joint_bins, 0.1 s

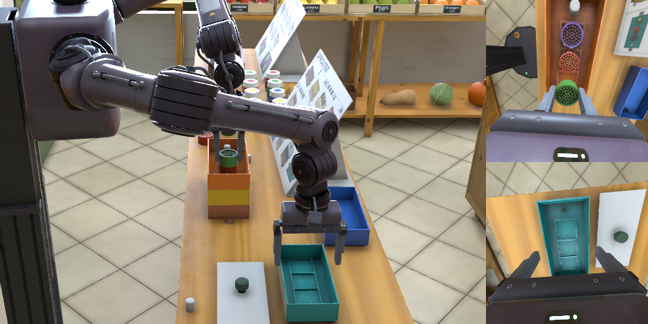R joints 109 60 -128 93 -67 8 -140, 486 -380 83, 0 0 -100, -99 15 0, 110. L joints 111 4 -108 104 -69 16 -89, 382 -50 159, 0 0 -100, 99 -15 0, 42. Torso joints 770. Base. Camera 137 -1403 840, 18 87 -45, 98 -20 2

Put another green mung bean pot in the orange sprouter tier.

125 127 128 127 131 127 128 255 125 127 125 126 130 125 127 75 128 128 128 128
